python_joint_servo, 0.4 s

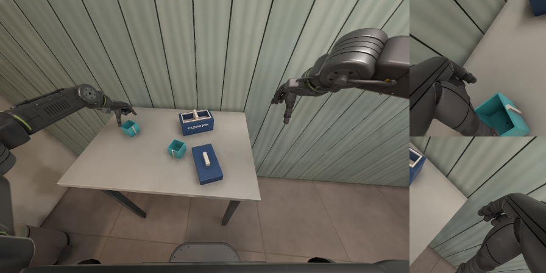R joints 142 62 -126 123 -96 67 -120, 482 -238 264, 0 0 -100, 100 0 0, 81, tips 13 -10 103, 18 89 104, 3 90 105, -11 90 102, -24 88 86. L joints 92 54 -103 64 111 -46 -25, 644 370 94, 0 -1 -100, -89 45 0, 58, tips 13 10 103, 13 -85 105, 5 -36 62, -9 -34 55, -18 -33 50. Torso joints 697. Base. Camera 133 1 526, 67 0 -74, -1 -100 0
right.servo_j([2.481, 1.076, -2.197, 2.141, -1.680, 1.174, -2.093])
right.gripper.move(0.081)
right.move_thumb(0.013, -0.010, 0.103)
right.move_index(0.018, 0.089, 0.104)
right.move_middle(0.003, 0.090, 0.105)
right.move_ring(-0.011, 0.090, 0.102)
right.move_little(-0.024, 0.088, 0.086)
left.servo_j([1.604, 0.947, -1.795, 1.119, 1.942, -0.796, -0.437])
left.gripper.move(0.058)
left.move_thumb(0.013, 0.010, 0.103)
left.move_index(0.013, -0.085, 0.105)
left.move_middle(0.005, -0.036, 0.062)
left.move_ring(-0.009, -0.034, 0.055)
left.move_little(-0.018, -0.033, 0.050)
torso.move(0.697)
base.move(0.000, 0.000, 0.000)

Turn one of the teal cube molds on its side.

left.servo_j([1.566, 0.949, -1.753, 1.055, 1.998, -0.829, -0.570])
left.gripper.move(0.059)
left.move_thumb(0.013, 0.010, 0.104)
left.move_index(0.013, -0.088, 0.104)
left.move_little(-0.017, -0.033, 0.049)
